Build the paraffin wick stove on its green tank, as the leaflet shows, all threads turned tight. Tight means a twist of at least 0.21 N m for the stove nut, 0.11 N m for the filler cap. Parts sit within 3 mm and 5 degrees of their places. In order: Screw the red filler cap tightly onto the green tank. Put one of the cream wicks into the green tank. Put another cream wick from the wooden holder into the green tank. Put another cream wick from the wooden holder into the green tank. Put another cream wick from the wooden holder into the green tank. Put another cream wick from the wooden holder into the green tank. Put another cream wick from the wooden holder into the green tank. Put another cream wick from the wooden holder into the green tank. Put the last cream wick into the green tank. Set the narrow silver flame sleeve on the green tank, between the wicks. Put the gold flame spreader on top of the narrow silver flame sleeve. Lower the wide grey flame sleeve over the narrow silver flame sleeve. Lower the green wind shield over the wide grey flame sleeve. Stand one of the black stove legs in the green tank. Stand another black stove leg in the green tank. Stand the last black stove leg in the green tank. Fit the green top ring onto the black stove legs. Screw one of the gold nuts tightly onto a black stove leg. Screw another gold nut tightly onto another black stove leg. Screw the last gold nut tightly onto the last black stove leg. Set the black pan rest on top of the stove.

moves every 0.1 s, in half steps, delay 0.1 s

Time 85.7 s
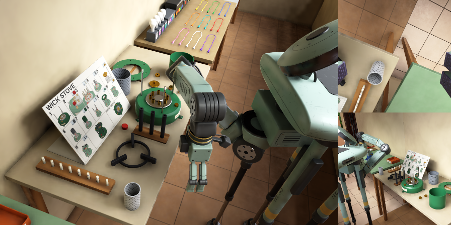C543 R531666363500600500508500400120e525639446

hold
B500501499
B501504495
B503509489
B505515483
B507519478
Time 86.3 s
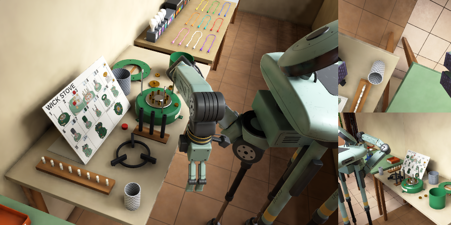C543 R530666363500600500507500400120e525639446

B509524473
B510527468
B511531463
B512534460
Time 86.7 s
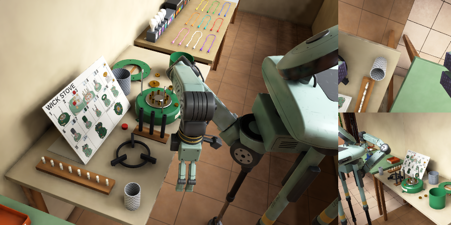C543 R523666363500600500499500400120e525639446

B514538456
B516540452
B517542449
B517543448
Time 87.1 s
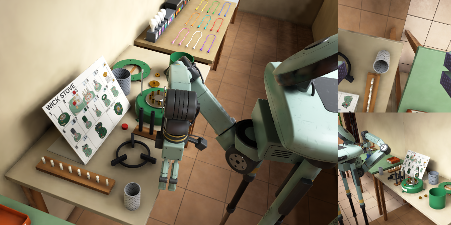C543 R513666363500600500487500401120e525639446

B517544448
B517546446
B517546446
B518546445
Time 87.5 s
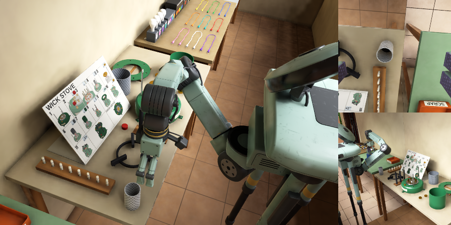C543 R501666366500600500473500404120e525639446

B517544447
B517543449
B515540452
B515539454
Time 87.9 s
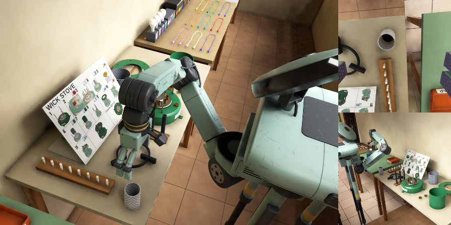C543 R489666370500600500458500409120e525639446

B514536456
B513533460
B511530464
B509526470
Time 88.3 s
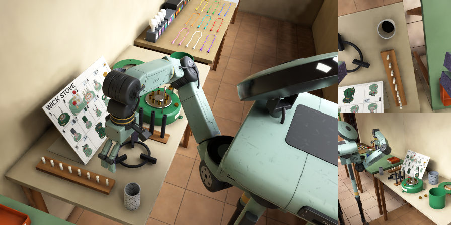C543 R480666375500600500447500415120e525639446

B507522475
B506517480
B504512485
B502507491
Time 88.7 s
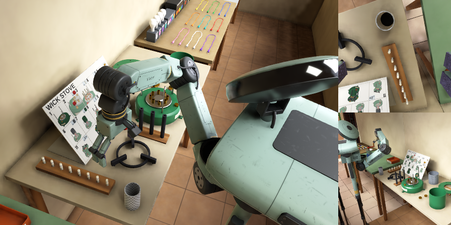C543 R475666379500600500441500419120e525639446

hold
hold
hold
hold
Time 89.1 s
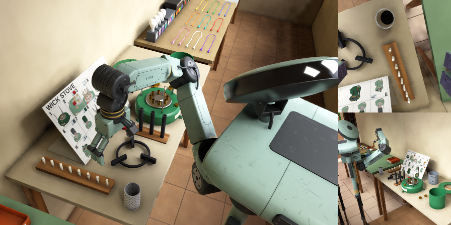C543 R474666380500600500440500420120e525639446

hold
R496508513500500500460
R492520531500500500460
R487538560500502500460
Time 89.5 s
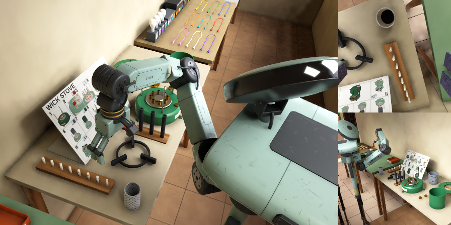C543 R473667381500600500440500420118e525640446

R484552581500502500460
R481560595500502500460e540556541
R482562598500502500460e557532529
R483562601502502501460e560530527
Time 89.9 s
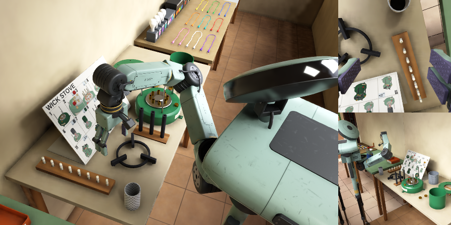C543 R470678398500600499439500421087e530650453

R486562600502502501461e561522520
R489562597e558516514
R492562600e555524515
R495560599500502500500e543536516
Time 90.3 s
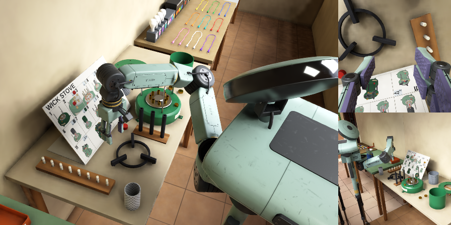C543 R467691418500600500438500422050e543654458

R495562599e545516508
R498562601502502501500e539514506
R502560603e536526508
R504560599501502503500e526538510
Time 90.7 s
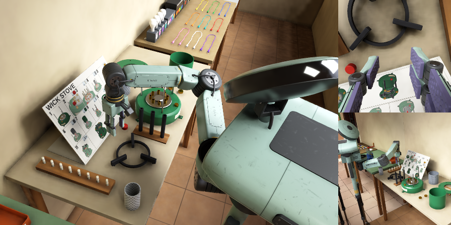C543 R467703439501600500437500422044e551659460

R504562599
R508562599502502501500
R510562600
R513562599502502501500
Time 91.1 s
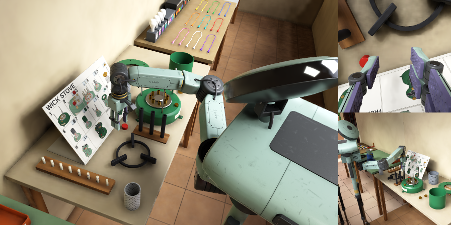C543 R468716459500600500436500423044e557667462

R512558592
R510544571500502500500
R507528545
R503512521
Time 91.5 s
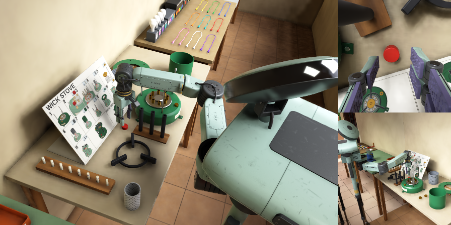C543 R470727476500600499435499424043e559674463

hold
hold
hold
R500500500
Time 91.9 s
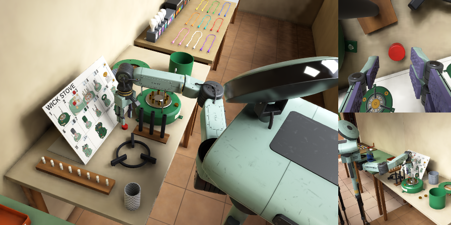C543 R470728478500600500435500424043e559675463

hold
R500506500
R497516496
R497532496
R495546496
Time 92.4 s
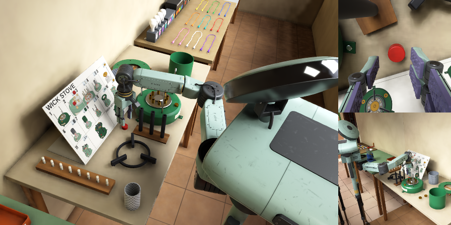C543 R470730477500600500435500424043e559676463

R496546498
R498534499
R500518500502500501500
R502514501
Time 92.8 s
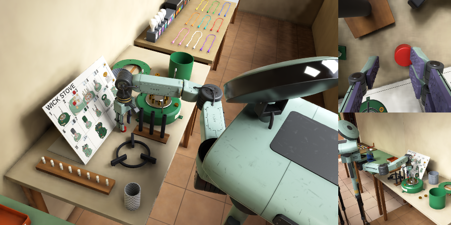C543 R470737477500600499435499424044e559680464

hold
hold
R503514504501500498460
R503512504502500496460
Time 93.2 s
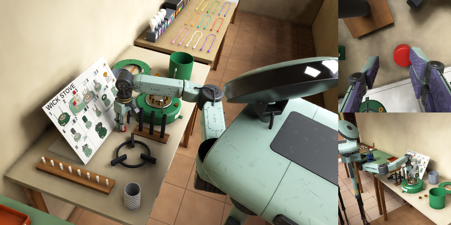C543 R469737477499600499435499424043e559680464

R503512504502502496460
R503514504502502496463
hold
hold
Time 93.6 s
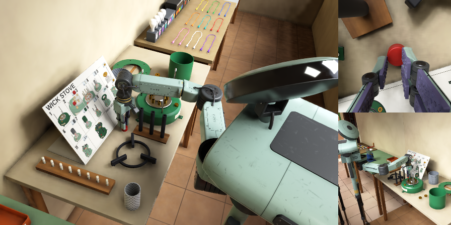C543 R469737476499600499435499424015e559680464

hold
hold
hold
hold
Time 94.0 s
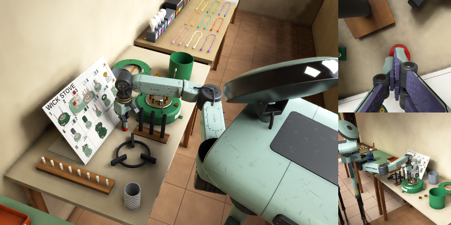C543 R470737477500600500434500424000e559680464

R502502501500500500538
R502490501
R500470500
R500452500
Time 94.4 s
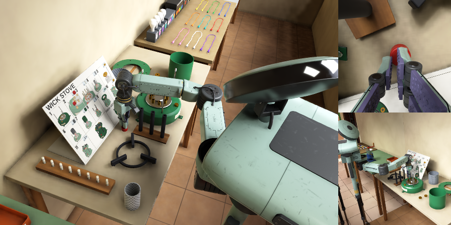C543 R470736477500600500434500424011e559679464

R500456500
R500470500
R500486500
R500494500
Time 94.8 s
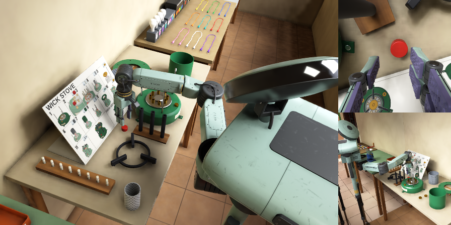C543 R470728477500600500435500424044e559675463

hold
hold
R500512496
R500524491
R502542487500498500500
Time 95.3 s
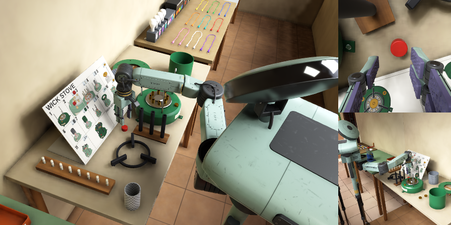C543 R470728477500600500434500424044e559675463

R502548487
R502542492
R499526497
hold
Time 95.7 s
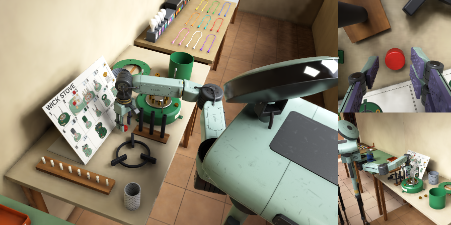C543 R470737474500600500435500424044e560679464

R500504500
R500500500
hold
R500500500500500500460
R500500500500500500460
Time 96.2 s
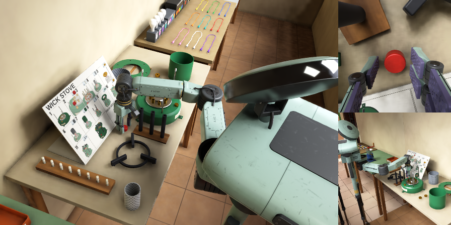C543 R470739474500600500435500424044e560680464

R500500500500500500460
R500500500500500500463
hold
hold
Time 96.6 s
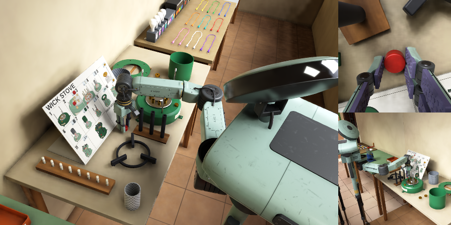C543 R470738474500600500435500424029e560680464

hold
hold
hold
hold
R500482500
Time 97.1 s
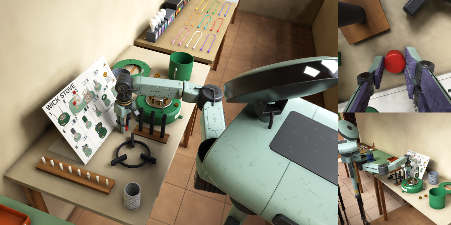C543 R470739474500600500435500424028e560680464

R501462503
R511436519500504500500
R523420535500506500500
R540418557500510500500
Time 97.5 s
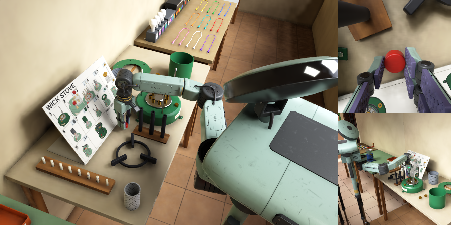C543 R471732476500600500435500424028e560677463

R552428571500512500500
R563440577500516500500
R571446574501516498500
R583448568501518498500
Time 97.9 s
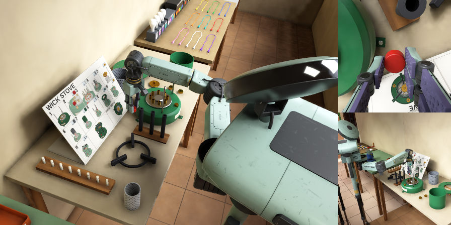C543 R480716489500600500429499430028e566670462

R591456559501516498500
R602470551500518500500
R610486539500518500500
R612498525500518500500
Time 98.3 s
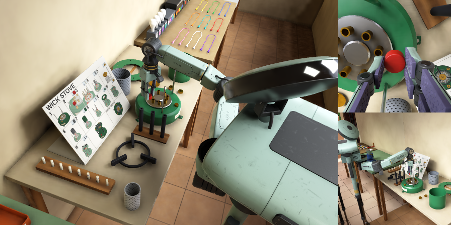C543 R499707501500600500420500439028e576666459

R615504515501518498500
R611516504501518498500
R602530495500516500500
R570536493500510500500
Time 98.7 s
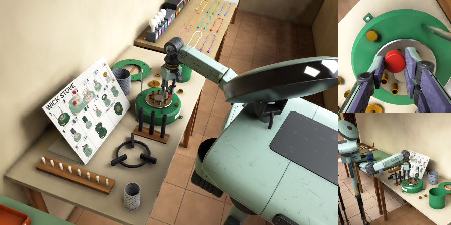C543 R522708505500600501413500450028e593667452

R536534495
R512522497
R504510500
hold
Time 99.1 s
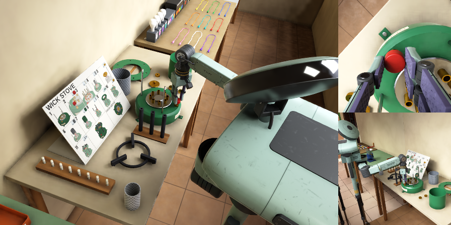C543 R532715504500600501411500454028e601671448

hold
hold
R497502501
R496502503
R496504505
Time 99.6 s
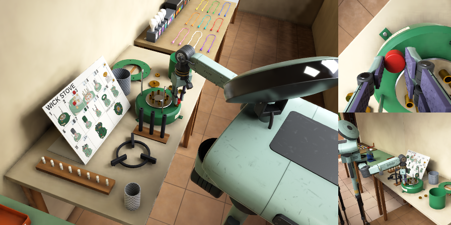C543 R532715504500600501411500454028e601671448

R496504503
R497508501
R500510500
R500512500
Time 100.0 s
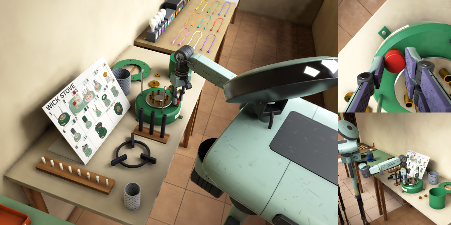C543 R531716505500600501411500454028e601671449

R500510500
R500510500
R500512500
R500512500
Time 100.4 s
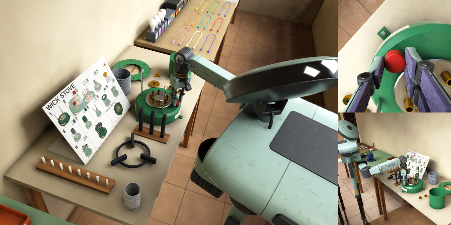C543 R531718505500600500411500454028e601672449

R500510500
R500506500
hold
hold
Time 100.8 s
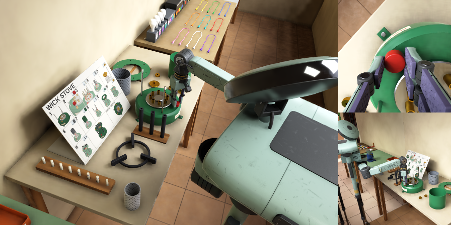C543 R531720505500600500411500454028e601673449

R500504500498546499500
R498504499500592500500
R498504499500614500500
R498504499500618500500
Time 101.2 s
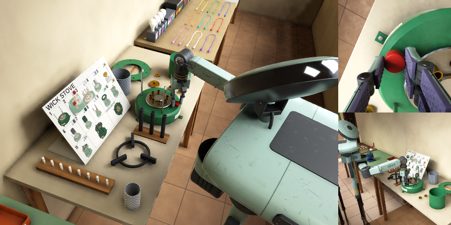C543 R531720505500600500400500493028e601672449

R497504501500618500500
R497504501500618500500
R497504501500618500500
R497504501500618500500
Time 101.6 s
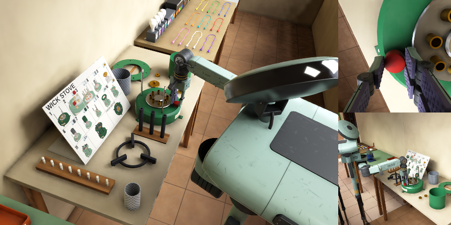C543 R531720505500600500427500568028e601669448

R497504501500616500500
R497504501500616500500
R499504502500618500500
R499504502500618500500
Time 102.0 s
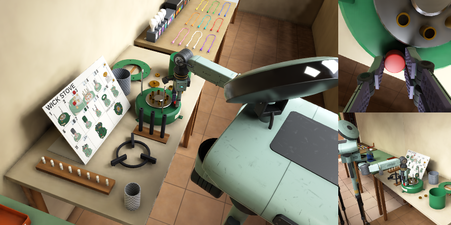C543 R531720505500600500499500600028e601666447

R499504502502620501500e499488497
R499504502502618501500
R499504502500618500500
R499504502500616500500
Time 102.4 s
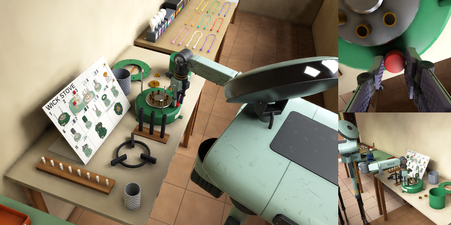C543 R531720505500600500573500569028e600662447

R499504502500618500500
R499504502500618500500
R499504502500618500500
R499504502500618500500e500500500
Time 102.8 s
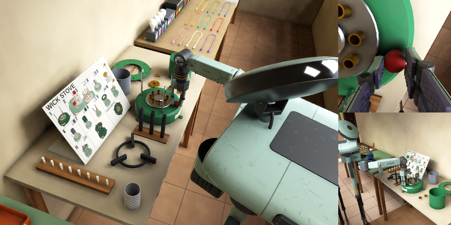C543 R531720505500600500600500493028e599658446

R499504502500618500500
R499504502500618500500e500500500
R500504500500618500500e501508503
R500504500500616500500
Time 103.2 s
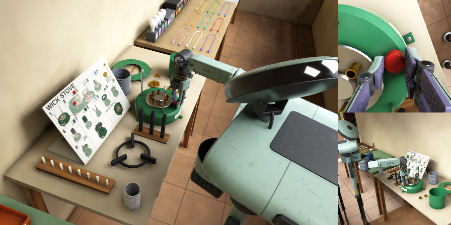C543 R531720505500600500564500423028e599656445

R500504500500618500500
R500504500501614498500e494478495
R500504500500590500500
R500504500500562500500
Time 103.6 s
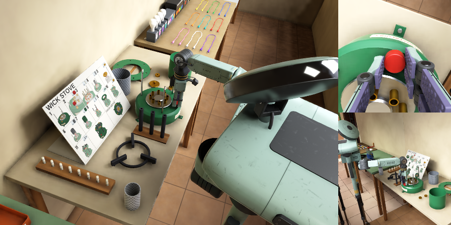C543 R531720505500600500489500401028e599654445

R500504500500532500500
R500504500500512500500
hold
hold
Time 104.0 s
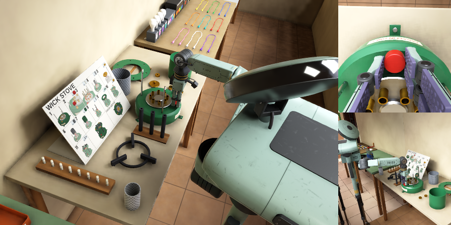C543 R531720505500600500469500405028e598653444

R500500500
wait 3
R500500500500500500510
R500500500500500500509
hold
hold
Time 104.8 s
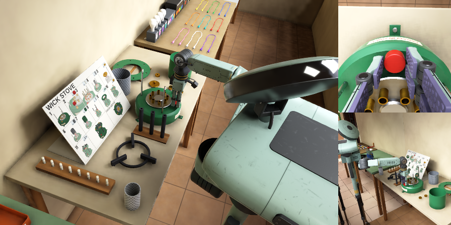C543 R531720505500600500469500405034e598652444

R500500500500496500500
R500500500500462500500
R500502500500418500500
R500502500500390500500
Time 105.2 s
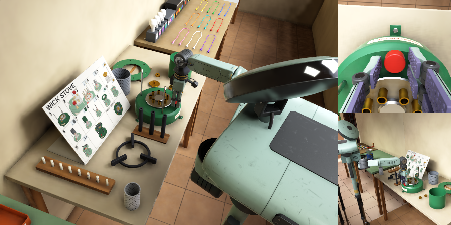C543 R531720505500600500478500402037e598653444

R500500500500380500500
R499498502500380500500
R500500500500380500500
R500500500500380500500
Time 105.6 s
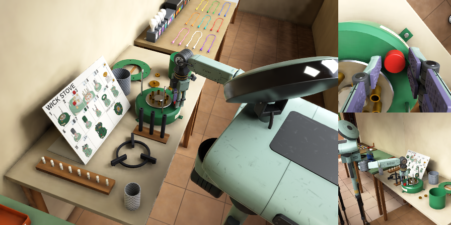C543 R531720505500600500554500416037e600658446

R500500500500382500500
R500498500500380500500
R498498499500382500500
R500498500500380500500
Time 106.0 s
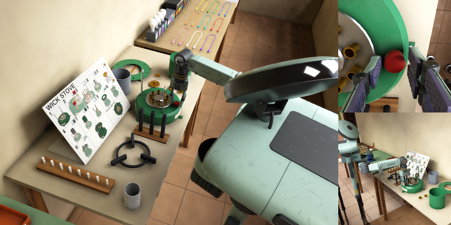C543 R531720505500600500599500484037e600663447

R500500500500380500500
R500502500500380500500
R500500500500380500500
R500500500500380500500
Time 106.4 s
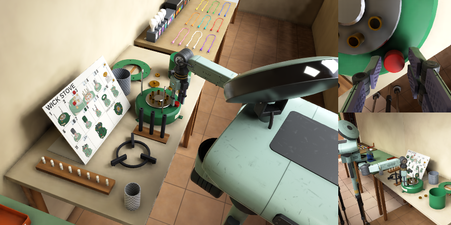C543 R531720505500600500578500563037e601667448

R500500500500380500500
R500500500500380500500
R500500500500380500500
R500500500500380500500
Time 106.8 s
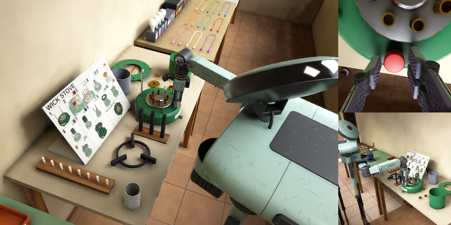C543 R531720505500600500504500600037e601670448

R500500500500382500500
R500500500500380500500
R500500500500382500500
R500502500500380500500
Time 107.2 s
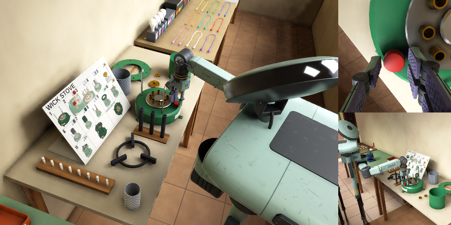C543 R531720505500600500429500570037e601673449

R500502500500380500500
R500500500500380500500e502486496
R500498500500382500500
R500498500500398500500
